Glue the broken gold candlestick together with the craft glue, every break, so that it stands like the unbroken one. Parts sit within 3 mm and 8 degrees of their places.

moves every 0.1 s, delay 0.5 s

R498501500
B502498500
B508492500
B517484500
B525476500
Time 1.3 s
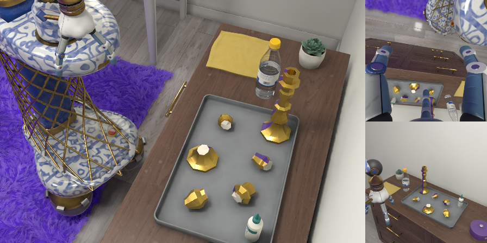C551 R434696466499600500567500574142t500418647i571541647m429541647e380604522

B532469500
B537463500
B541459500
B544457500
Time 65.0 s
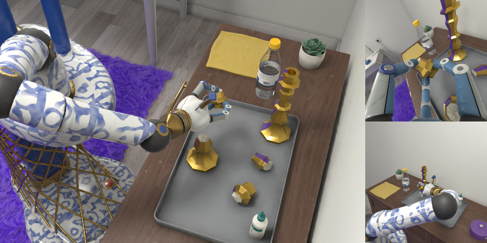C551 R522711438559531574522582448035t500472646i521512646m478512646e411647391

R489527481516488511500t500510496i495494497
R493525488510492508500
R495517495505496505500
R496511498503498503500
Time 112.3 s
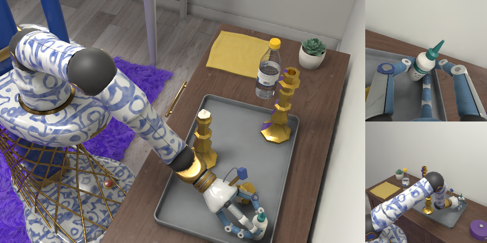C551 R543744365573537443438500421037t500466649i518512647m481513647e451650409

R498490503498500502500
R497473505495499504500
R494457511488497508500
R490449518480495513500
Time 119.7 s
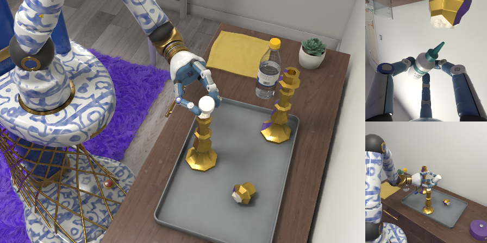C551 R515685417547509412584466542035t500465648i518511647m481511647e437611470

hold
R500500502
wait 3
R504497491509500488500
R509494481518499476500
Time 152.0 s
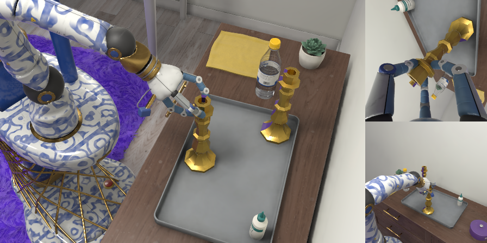C551 R509701423570569484481539590036t500472646i518509645m472511646e384637454

R498499504
Re515499492
R497499503t501510496i497498499
R497500503
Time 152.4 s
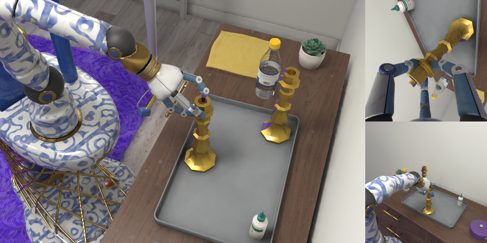C551 R509701423570569484481539590036t500472646i518509645m472511646e384637452

R497501504
R497503504
R496503503
R496504504
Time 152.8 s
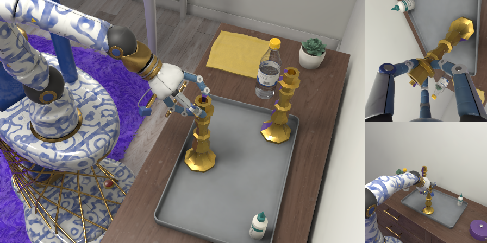C551 R509701423570570485481539590036t500472646i518509645m473511646e384637451

hold
R497504504
hold
hold
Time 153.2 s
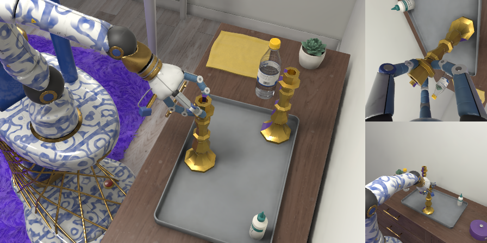C551 R510701423570570485481539590036t500473646i518510645m472511646e384637451

hold
R497501504500500500500
hold
hold
R497501504
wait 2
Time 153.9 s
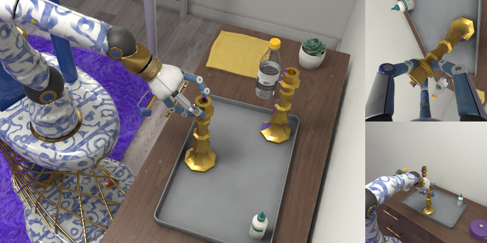C551 R509702423570569484481540590036t500472646i518510645m472511646e384637451

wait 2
Rt501507498i498498499m507494497
Rt500502500i499500500m502498500
Rt500499500i501500500m499500500
Rt500499500i501501500m499501500
Rt500498500i502501500m498501500
Rt500498500i503502500m498501500
Rt500493500i508505501m495503500
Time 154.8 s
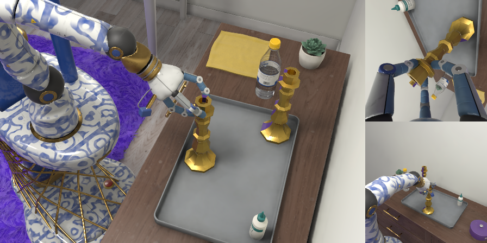C551 R509701423570569484481540590036t500472646i518510645m472511646e384637451

Rt500487500i515509501m492507500
Rt500488500i516510501m492508500
Rm495507500
Ri507504500
hold
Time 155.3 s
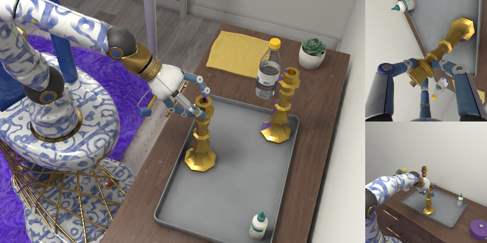C551 R510702423570569484481540590041t500470646i519511645m470512647e384637451

hold
hold
Ri501500501
hold
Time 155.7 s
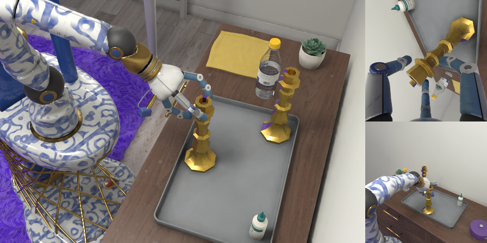C551 R510702423571569484481540590065t500458646i533519646m463519647e384637451

R494499504
R487492505501500500500
R479485507e492505486
R476479507e487507481
R478475507e490507482
R480471507500500501500e493506484
R481469506e496507482
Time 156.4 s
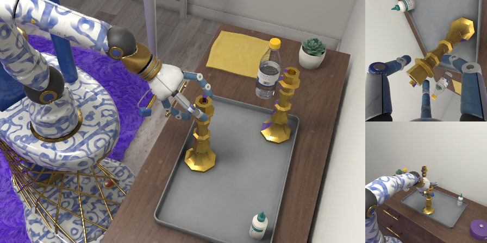C551 R509701423570569484481540590071t500456646i538522647m462521647e383638451

R481467506
R482468506
R484473506
R489478509e508500488
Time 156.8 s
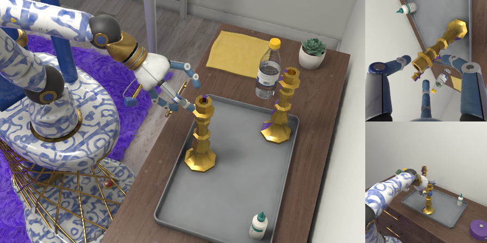C551 R501692425571569484481540590071t500456646i538522647m462521647e372642446

R494483513e511498488
R497489512e513497491
R499493512
hold
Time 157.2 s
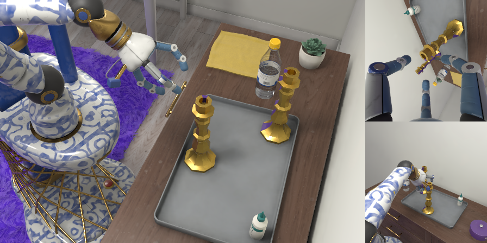C551 R493679425570569483482539590071t500456646i538522647m462522647e365646441

hold
hold
hold
hold
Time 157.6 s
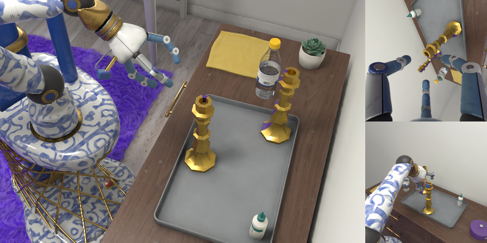C551 R490673424569570483483538591071t500456646i538522647m462522647e363648438

hold
hold
hold
hold
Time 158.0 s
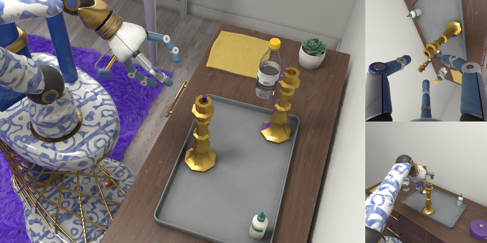C551 R490673424569570483483538591071t500456646i538522647m462522647e363648438

hold
hold
hold
hold
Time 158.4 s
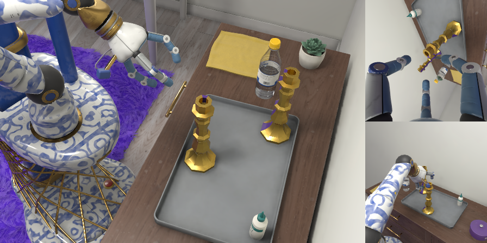C551 R490673424569570483483538591071t500456646i538522647m462522647e363648438

hold
hold
hold
hold
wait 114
done
